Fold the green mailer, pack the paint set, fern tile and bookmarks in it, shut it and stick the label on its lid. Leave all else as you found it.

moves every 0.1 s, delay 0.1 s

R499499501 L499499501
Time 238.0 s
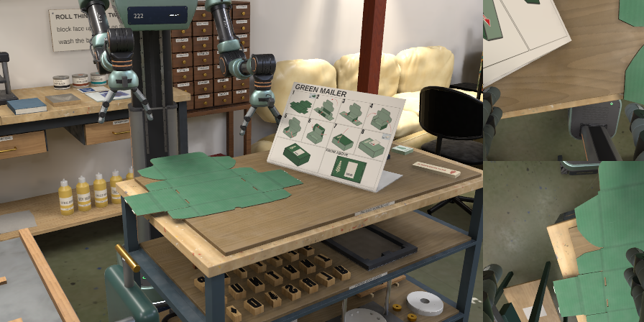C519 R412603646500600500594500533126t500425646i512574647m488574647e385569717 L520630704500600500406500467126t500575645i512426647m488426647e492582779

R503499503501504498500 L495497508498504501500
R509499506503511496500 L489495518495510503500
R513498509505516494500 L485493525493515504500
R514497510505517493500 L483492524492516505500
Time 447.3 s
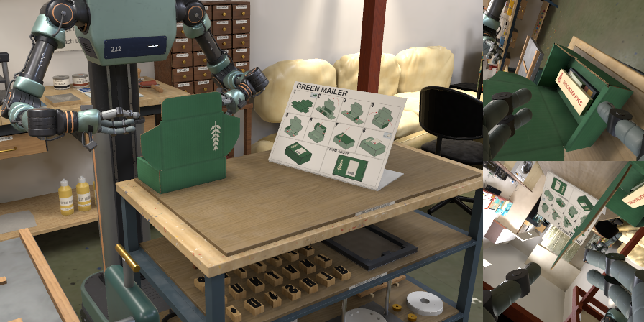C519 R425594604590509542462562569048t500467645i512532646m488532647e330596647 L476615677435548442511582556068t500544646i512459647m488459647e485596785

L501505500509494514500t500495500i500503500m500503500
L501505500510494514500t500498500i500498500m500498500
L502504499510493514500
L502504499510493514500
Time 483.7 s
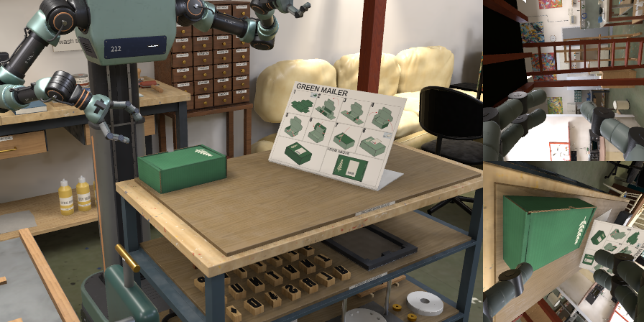C519 R416610639578559521535431563065t500458646i512540646m488540647e304590668 L549513663552490415515599497036t500527645i512474647m488474646e522555783

hold
L499500501 B499500501
B493503511
B483508528
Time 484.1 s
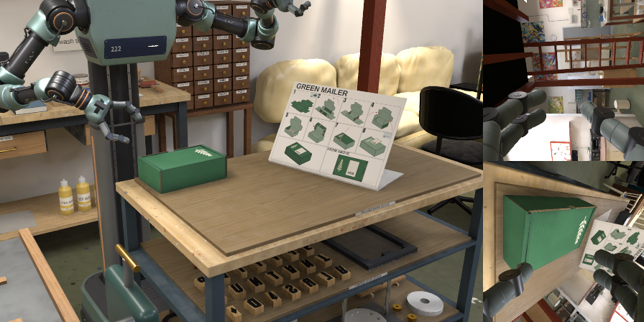C519 R416610639578559521535431563065t500458646i512540646m488540647e304590668 L549513663552490415515599497036t500527645i512474647m488474646e522555783

B472512546
L499498511499500499500 B466514555
L499498511 B466514555
B473512545
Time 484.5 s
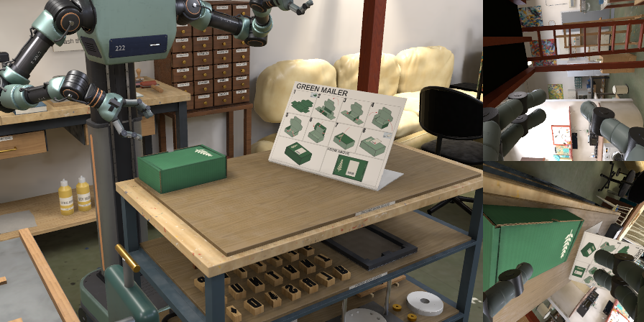C519 R425610652575558530527430567065t500458646i512540646m488540647e309590668 L554513691562489422516599499036t500527645i512474647m488474646e513555809

B483507529
hold
hold
hold
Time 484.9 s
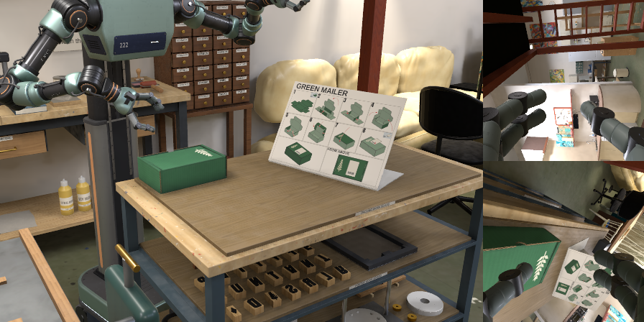C519 R430609667572559536521431569065t500458646i512540646m488540647e314590670 L555512718568489428516599500036t500527645i512474647m488474646e504556828

hold
hold
hold
hold
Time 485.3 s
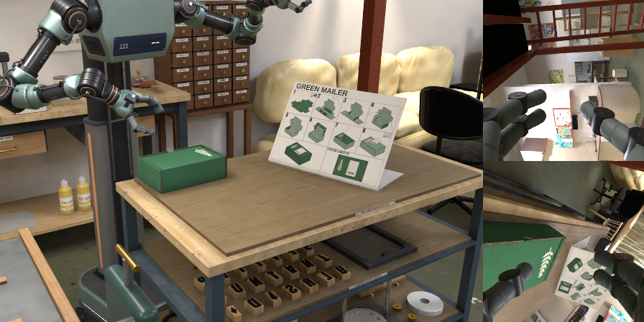C519 R430610663572559537521430569065t500458646i512540646m488540647e314590669 L556513714568489428516599500036t500527645i512474647m488474646e505556827

hold
hold
hold
L509515502498498507500
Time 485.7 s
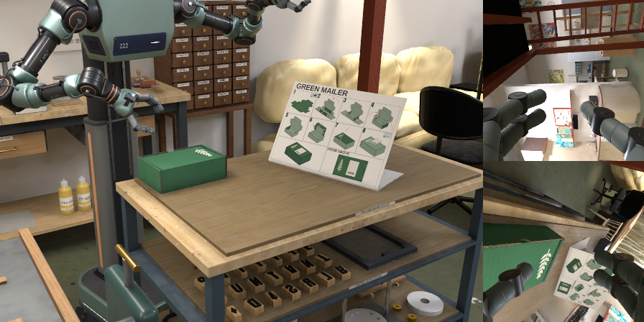C519 R430610664572559537521431569065t500458646i512540646m488540647e315590670 L555513715568489428516599500036t500527645i512474647m488474646e504556827

L519531504496497514500
L525541504495496516500
L526544503495495516500
L525545504496494515500
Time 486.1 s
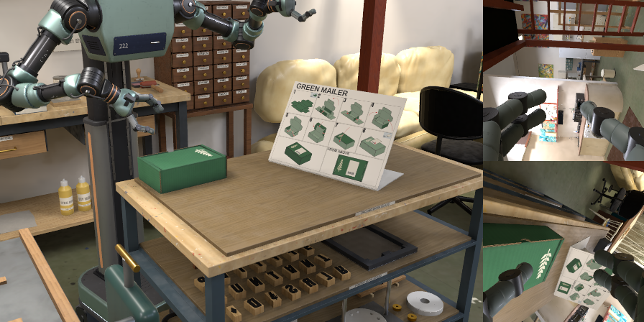C519 R430610664572559537521431569065t500458646i512540646m488540647e314590670 L562524716572496431501600496036t500527645i512474647m488474646e503562825

L523544505496493514500
L522544507497492513500
L522545508497492511500
L522545510497491509500
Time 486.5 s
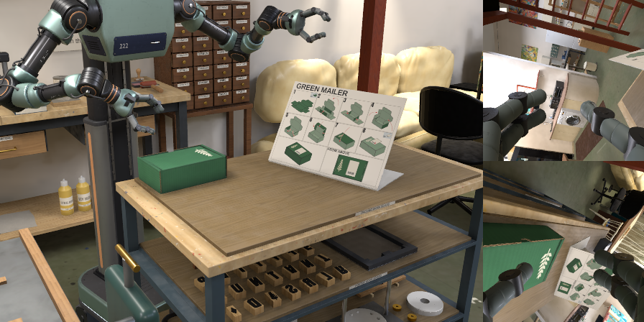C519 R430610664572559537521431569065t500458646i512540646m488540647e314590670 L573543718578508438481598489036t500527645i512474647m488474646e499573820

L521544511498491508500
L520544512499490507500
L518544513500490505500
L517545514501490503500
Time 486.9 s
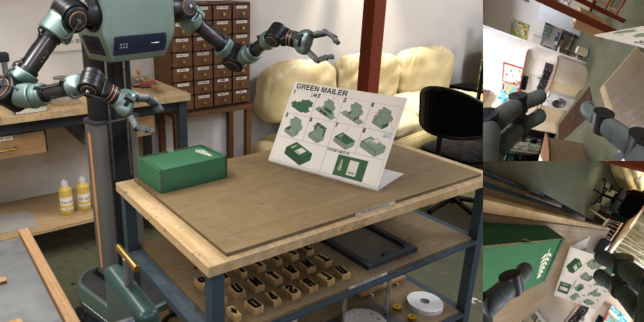C519 R430610664572559537521431569065t500458646i512540646m488540647e314590670 L583563722584516448471594483036t500527645i512474647m488474646e494583815

L517545516502489502500
L516545517504489500500
L514544517506490499500
L512547518508489497500
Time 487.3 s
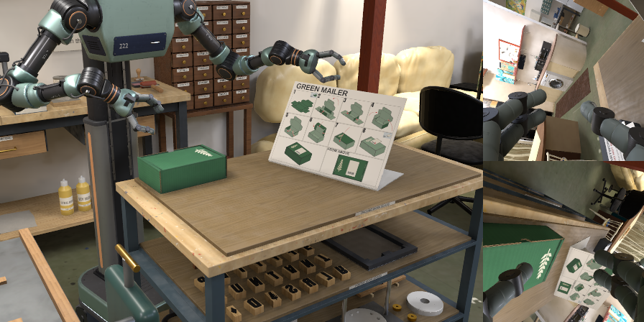C519 R430610664572559537521431569065t500458646i512540646m488540647e314590670 L590582729590520461471594481036t500527645i512474647m488474646e488591810

L509547518509490496500
L506548516511491494500
L504549513513491494500
L499549505512491496500
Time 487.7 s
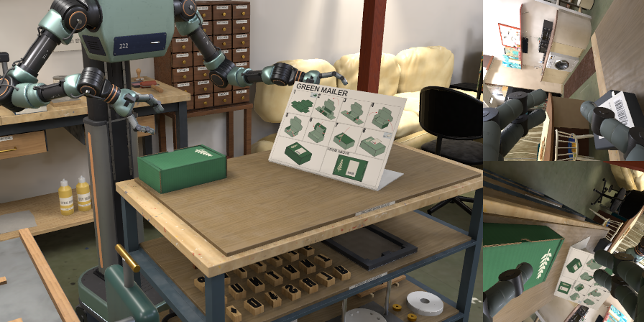C519 R430610664572559537521431569065t500458646i512540646m488540647e314590670 L595602736596519477479597490036t500527645i512474647m488474646e481598803

L496546499510491498500
L496528498505494499500
hold
hold
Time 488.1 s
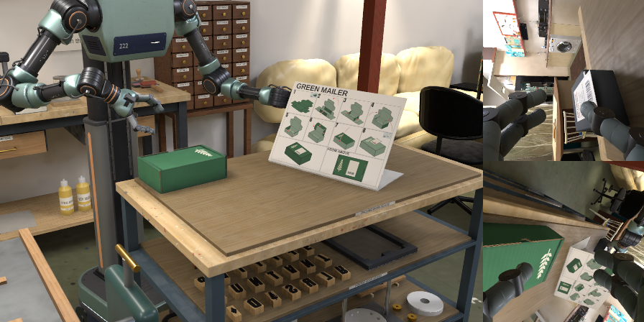C519 R430610664572559537521431569065t500458646i512540646m488540647e314590670 L595620737598517491483598501036t500527645i512474647m488474646e475603792

L499498502
L500501501
L506512502501499500500
L514524503
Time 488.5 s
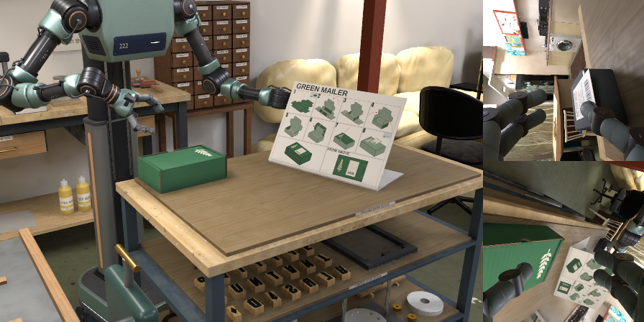C519 R430610664572559537521431569065t500458646i512540646m488540647e314590670 L594621738598517491483598501036t500527645i512474647m488474646e475603792

L520529503500498500500
L523526503
L528519501
L531511500
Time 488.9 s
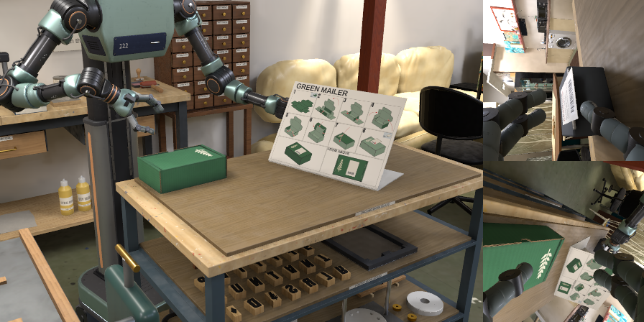C519 R430610664572559537521431569065t500458646i512540646m488540647e314590670 L602631738598517493483599501036t500527645i512474647m488474646e480600784

L523504499
L511502500
L503500501
hold
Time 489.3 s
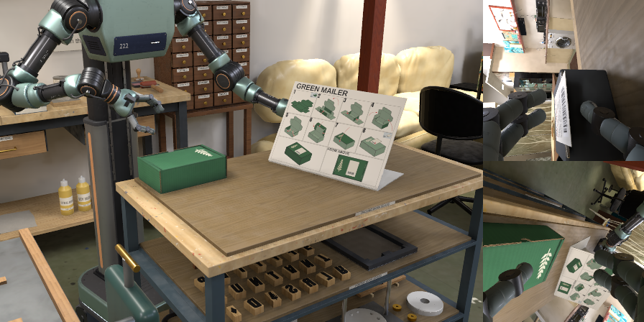C519 R430610664572559537521431569065t500458646i512540646m488540647e314590670 L612635738598517493483599501036t500527645i512474647m488474646e489594776

hold
hold
Lt500496500i500504500m500504500
Lt500495500i500505500
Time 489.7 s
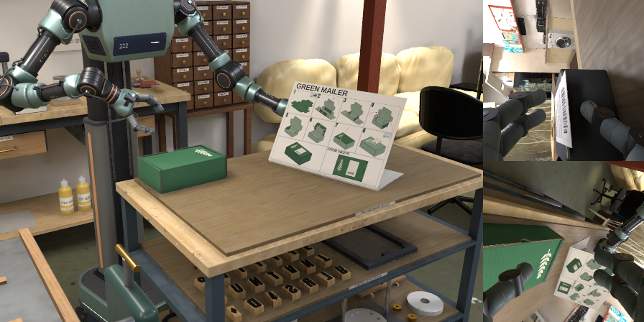C519 R430610664572559537521431569065t500458646i512540646m488540647e314590670 L612635738598517493483599501036t500527645i512474647m488474646e489594776

Lt500495500i500505500m500505500
Lt500495500i500505500m500505500
Lt500495500i500505500m500504500
Lt500495500i500505500m500505500
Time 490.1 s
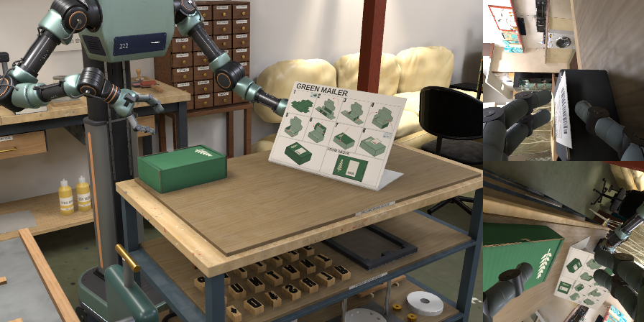C519 R430610664572559537521431569065t500458646i512540646m488540647e314590670 L612635738598517493483598501023t500520645i512480647m488480646e489594776

Lt500495500i500505500m500505500
Lt500495500i500505500m500505500
Lt500495500i500505500m500505500
Lt500495500i500505500m500505500
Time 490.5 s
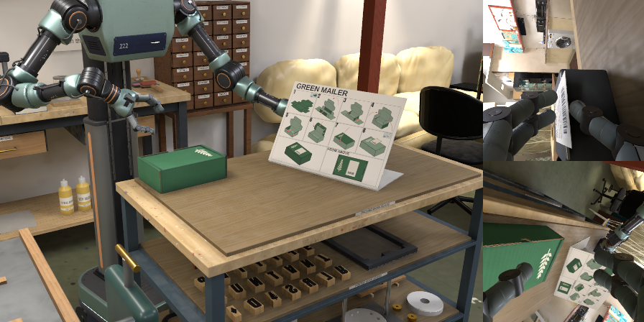C519 R430610664572559537521431569065t500458646i512540646m488540647e314590670 L612635738598517493483598501011t500514645i512486647m488485646e489594776

Lt500495500i500505500m500505500
Lt500495500i500505500m500505500
Lt500495500i500505500m500505500
Li500505500m500505500
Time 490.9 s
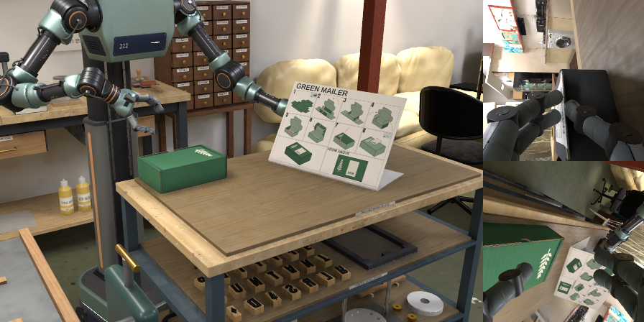C519 R430610664572559537521431569065t500458646i512540646m488540647e314590670 L612635738598517493483598501000t500508646i512491647m488491647e489594776

Lt500498499i500502499m500501500
Lt500494497i500505497m500503498
Lt500490495i500507496m500505497
Lt500489495i500509496m500507497
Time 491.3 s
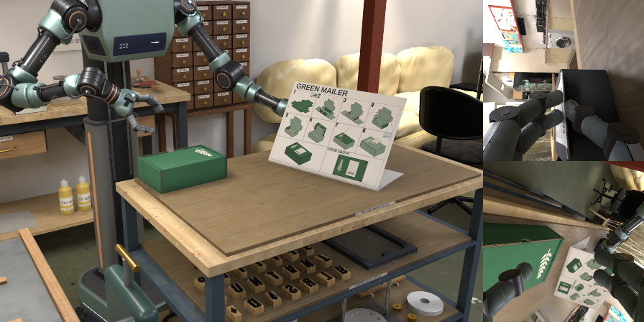C519 R430610664572559537521431569065t500458646i512540646m488540647e314590670 L612635738598517493483598501000t500507646i512492647m488493646e489594776

Lt500489495
hold
hold
Lt500490495
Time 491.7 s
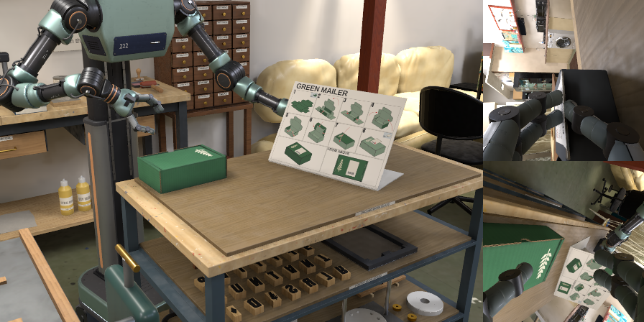C519 R430610664572559537521431569065t500458646i512540646m488540647e314590670 L612635738598517493483599501000t500506645i512493647m488493646e489594776

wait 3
L496497499
L494497498
L493497497
L493496496
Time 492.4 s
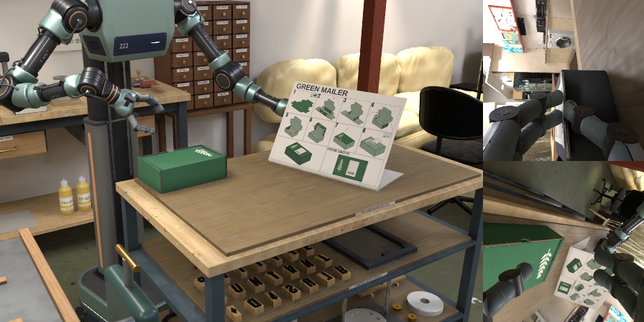C519 R430610664572559537521431569065t500458646i512540646m488540647e314590670 L611635738598517493483598501000t500506645i512493647m488493646e488595776

L489494493
L484491491
L483487490
L484485490
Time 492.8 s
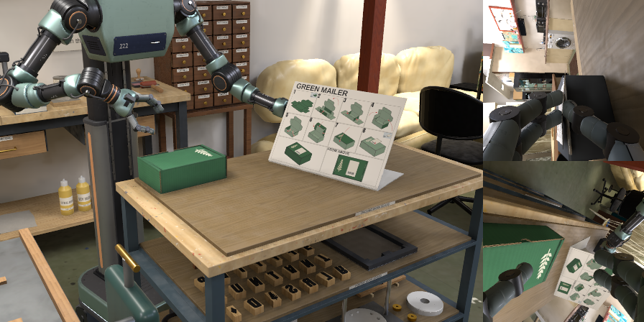C519 R430610664572559537521431569065t500458646i512540646m488540647e314590670 L607633735598517493483598501000t500506645i512493646m488493646e485597777

L485483490
L486482491
L486483491
L487484492
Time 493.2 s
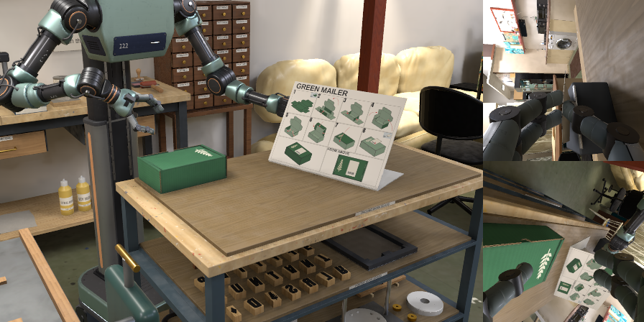C519 R430610664572559537521431569065t500458646i512540646m488540647e314590670 L601626730598518493483598501000t500506645i512493646m488493646e480600779

L492490495
L497495499
hold
hold
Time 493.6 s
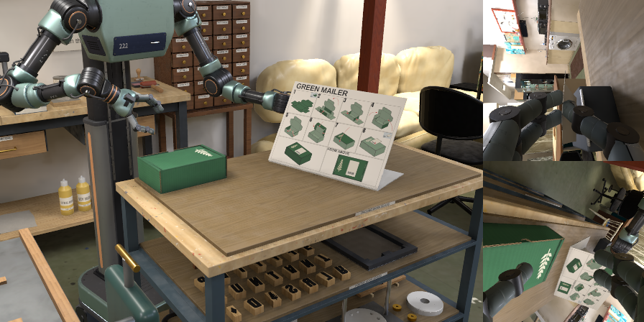C519 R430610664572559537521431569065t500458646i512540646m488540647e314590670 L598622728598517493483598501000t500506645i512493646m488493646e477602779

hold
hold
L508484508507503500500
L517469515514506500500
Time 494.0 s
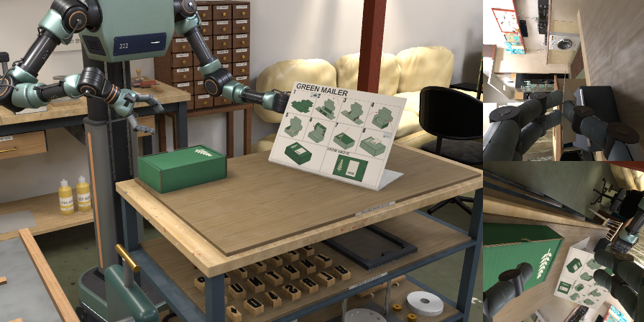C519 R430610664572559537521431569065t500458646i512540646m488540647e314590670 L598622728598517493483598501000t500506645i512493646m488493646e477602779

L519460516517508499500
L515463513516509499500
L511462508516511498500
L507463503516512498500
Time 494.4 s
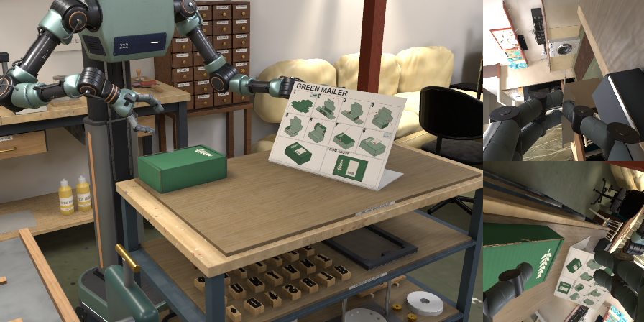C519 R430610664572559537521431569065t500458646i512540646m488540647e314590670 L605609733597519487485596524000t500506645i512493646m488493646e484598788

L503465500515512497500
L501465498514512496500
L498467497514513495500
L496467495513513495500
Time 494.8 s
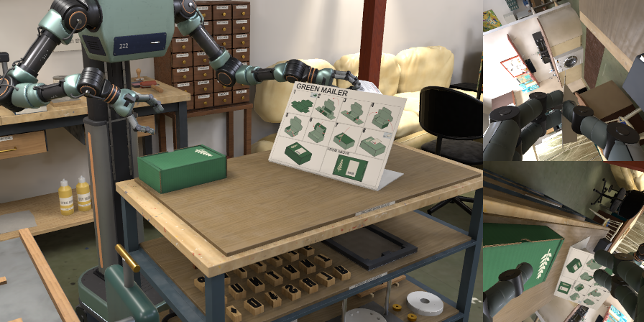C519 R430610664572559537521431569065t500458646i512540646m488540647e314590670 L607594733595519475494589546000t500506645i512493646m488493646e489593797

L494469494513513494500
L492469492513513493500
L490469491513513493500
L488470491512513493500
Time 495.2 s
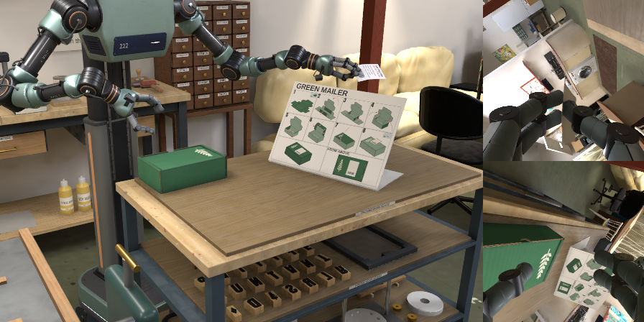C519 R430610664572559537521431569065t500458646i512540646m488540647e314590670 L605581730590518461511578562000t500506645i512493646m488493646e493588804

L486471490511513492500
L485472490511513491500m500508496
L484473490511513491500
L482474489511514491500
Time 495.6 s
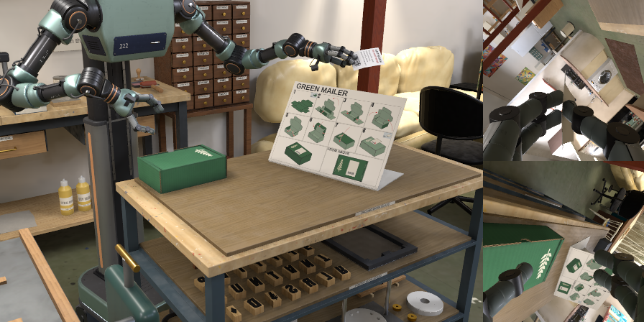C519 R430610664572559537521431569065t500458646i512540646m488540647e314590670 L600570725584516448531564570000t500506645i512493646m488493646e496583809

L480475489510513491500
L478476489510513490500
L477477489510513490500
L479479490509512490500
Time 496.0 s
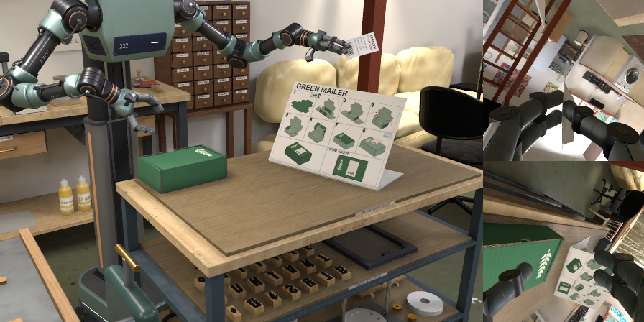C519 R430610664572559537521431569065t500458646i512540646m488540647e314590670 L592559720574515435552548571000t500506645i512493646m488493646e499577815

L486486494506508494500
hold
L498498501
L499499501
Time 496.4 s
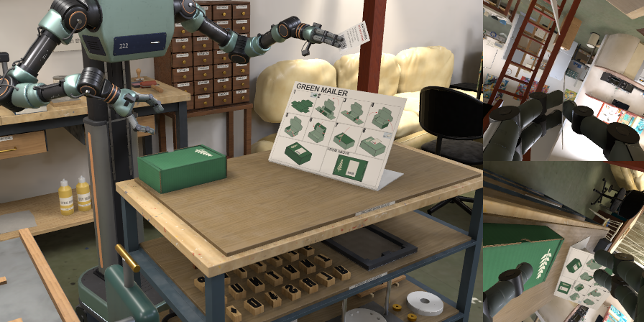C519 R430610664572559537521431569065t500458646i512540646m488540647e314590670 L586554717568515428564536568000t500506645i512493646m488493646e500574817

hold
B495496503
B488489507
L496497501500500499500 B478481513
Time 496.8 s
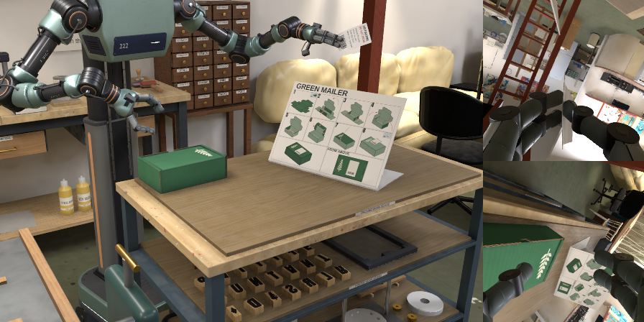C519 R430610664572559537521431569065t500458646i512540646m488540647e314590669 L586554717568515428564537568000t500506645i512493646m488493646e499574818

B470473518
B463467522
B457462525
B453458527
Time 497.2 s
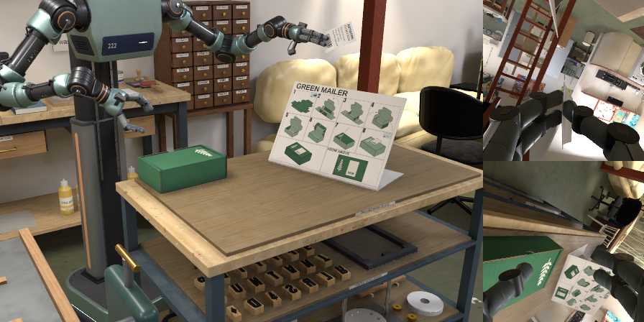C519 R419610667570559540518431570065t500458646i512540646m488540647e302589666 L572554728571514431561536571000t500506645i512493646m488493646e481573824

B451455529
B451455530
B450455530
B453458528
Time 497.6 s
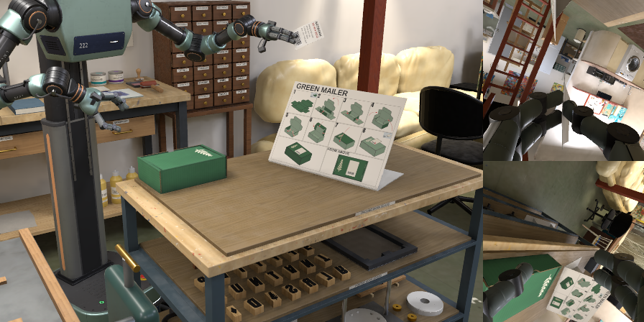C519 R398610670567559546512431571065t500458646i512540646m488540647e283590660 L546554744577515438554536576000t500506645i512493646m488493646e447574831

B457461526
B463466522
B469472518
B477479514
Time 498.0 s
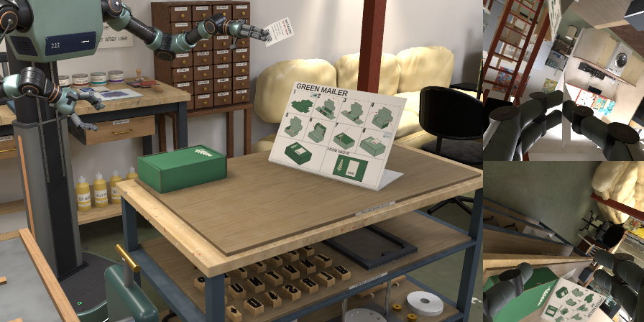C519 R379610672563558551506431572065t500458646i512540646m488540647e266590653 L520553756581514444549536580000t500506645i512493646m488493646e416574836

B486487509
hold
hold
hold
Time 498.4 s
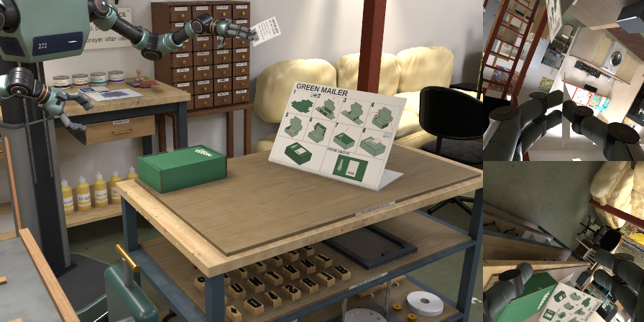C519 R372610671562558553504431572065t500458646i512540646m488540647e259590649 L511553759583514446546536581000t500506645i512493646m488493646e405574836

hold
hold
hold
hold
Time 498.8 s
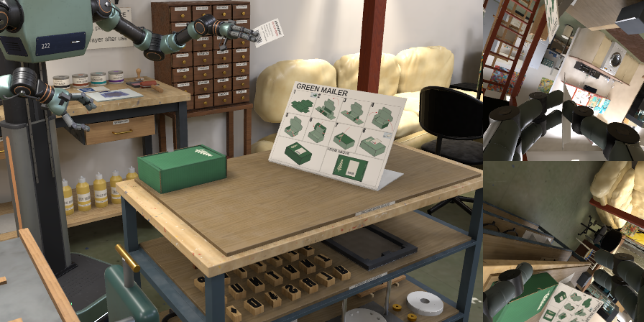C519 R374610672561559553505431572065t500458646i512540646m488540647e260590649 L513554760583515446546536581000t500506645i512493646m488493646e405574837

hold
hold
hold
L497500498500501501500
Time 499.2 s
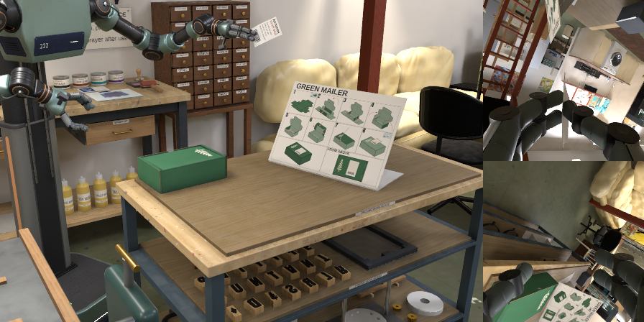C519 R373610672562559553504431572065t500458646i512540646m488540647e259590649 L512554759583515446546536581000t500506645i512493646m488493646e405574837

L487508483498504505500
L478516467495507509500
L473521458494508512500
L474522457495509513500
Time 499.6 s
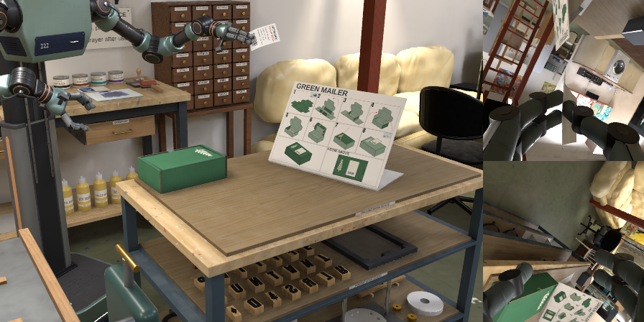C519 R373610672562559553504431572065t500458646i512540646m488540647e259590649 L508558753579518441548542577000t500506645i512493646m488493646e405578833

L474522457495509513500
L474523458494509513500
L473522458494509513500
L474522459495509513500
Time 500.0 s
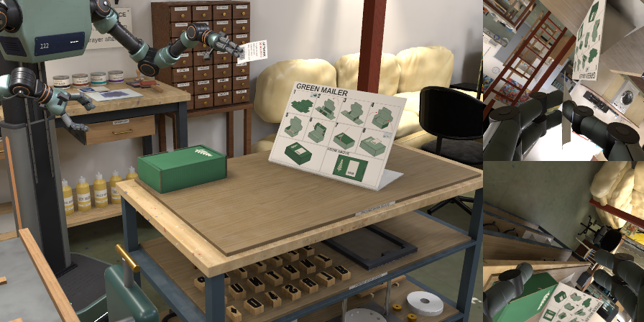C519 R373610671562559553504431572065t500458646i512540646m488540647e259590649 L497568734567526430548557567000t500506645i512493646m488493646e403589818

L474522458495509513500
L474523457494509513500
L474522458494509513500
L474523459494510513500
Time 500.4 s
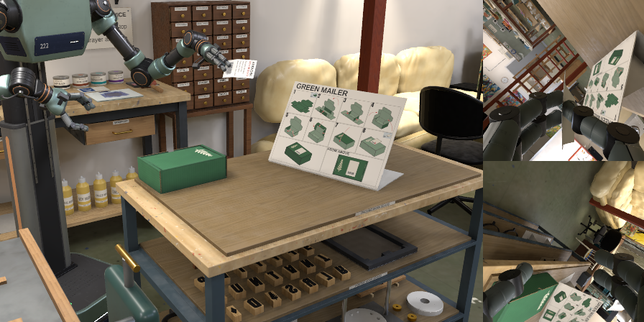C519 R373610671562559553504431572065t500458646i512540646m488540647e259590649 L487578716552531421543570556000t500506645i512493646m488493646e398597802

L474522459494510513500
L474523458495509513500
L474523458495509513500
L475522459494509512500
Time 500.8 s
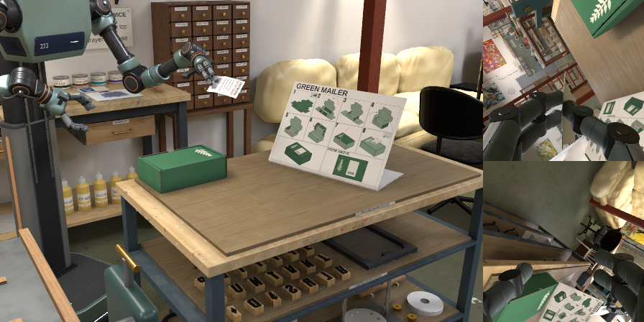C519 R373610671562559553504431572065t500458646i512540646m488540647e259590649 L476588698535532412536582544000t500506645i512493646m488493646e393601786

L475523458494509512500
L475523459495509513500
L474523459495509513500
L475523459494509513500
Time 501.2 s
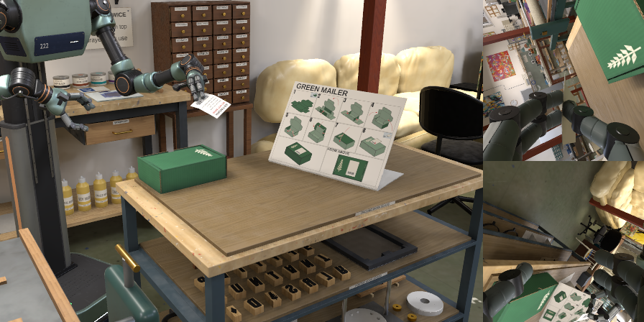C519 R373610671562559553504431572065t500458646i512540646m488540647e259590649 L465598679517530406525591533000t500506645i512493646m488493646e389601773

L475523459494509512500
L475523459494509513500
L475523458495508513500
L476521461495508512500t500491496i500510496m500507497
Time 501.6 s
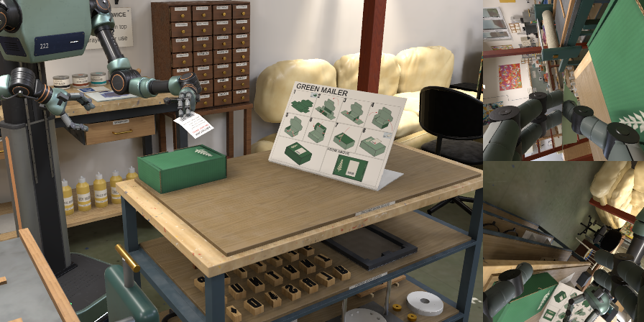C519 R373610671562559553504431572065t500458646i512540646m488540647e259590649 L455608661500523403511597522000t500506645i512493646m488493646e388597761

L484513476497505507500
L494504493
L499500502
hold
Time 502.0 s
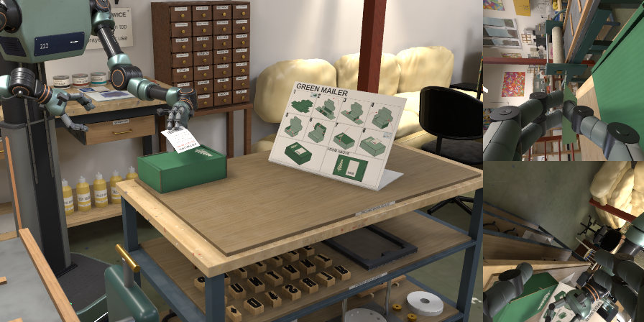C519 R373610671562558553504431572065t500458646i512540646m488540647e259590649 L448614650490517402502598517000t500506645i512493647m488493646e390593755

hold
hold
L501499501
hold
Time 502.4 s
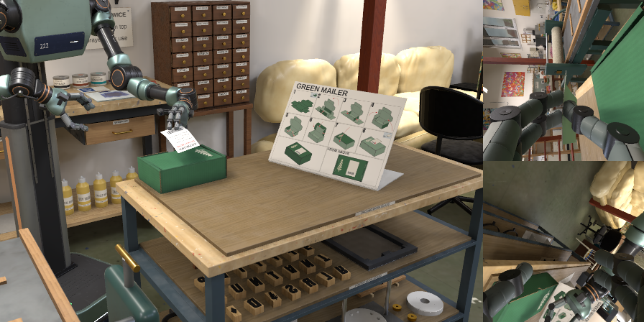C519 R373610671562559553504431572065t500458646i512540646m488540647e259590649 L448614650490518402502598518000t500506645i512493647m488493646e390593755

L500499502
hold
hold
hold
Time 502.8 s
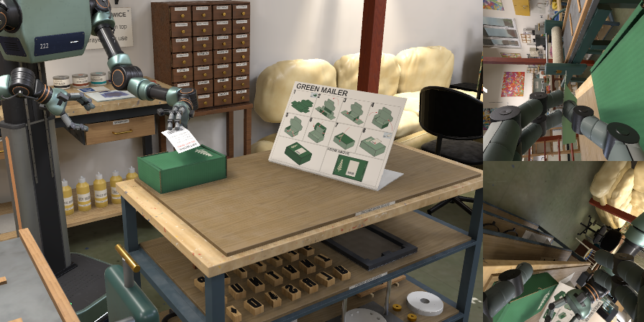C519 R373610671562558553504431572065t500458646i512540646m488540647e259590649 L448614650490518402502598518000t500506645i512493647m488493646e390593755

R507501496505505504500t500508500i500492500m500492500
R516502490510509507500t500512500i500488500m500488500
R520502488512511509500t500512500i500488500m500488500
R521502488512511509500t500512500i500488500m500488500
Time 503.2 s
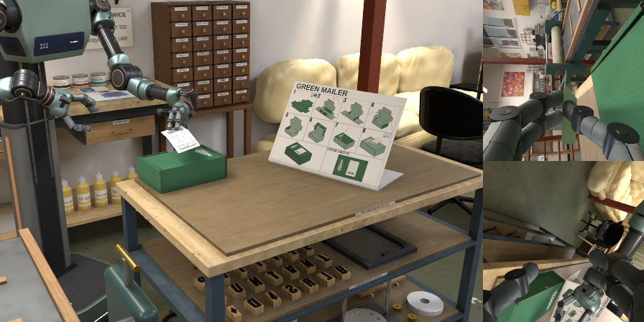C519 R377611668562558553514425564048t500467646i512532647m488532647e263594651 L448614650491518402502598518000t500506645i512493647m488493646e390593755

R520502489512511509500t500513500i500488500m500488500
R519502489512511509500t500513500i500488500m500488500
R518502489511511509500t500512500i500488500m500488500
R519502488511512509500t500505498i500496499m500496499
